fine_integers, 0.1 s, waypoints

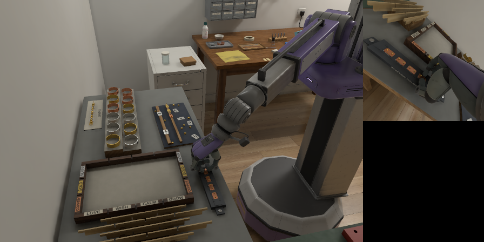R 657 414 8, -3 5 -100, 99 13 -2, 0, tips 20 34 104, 20 58 104, 7 34 80, -8 30 73, -17 31 65. Base. Camera 824 1043 652, -12 -82 -56, -99 15 -1
65684,41358,787,-20374,-23220,-222,0,1957,3399,10382,1959,5774,10350,670,3422,7990,-814,2966,7284,-1737,3140,6486,0,0,0

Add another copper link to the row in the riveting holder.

65601,41333,756,-20326,-23276,-317,539,1807,2653,10433,1859,6431,10501,669,3469,8131,-815,3066,7384,-1677,3169,6554,-40,27,1
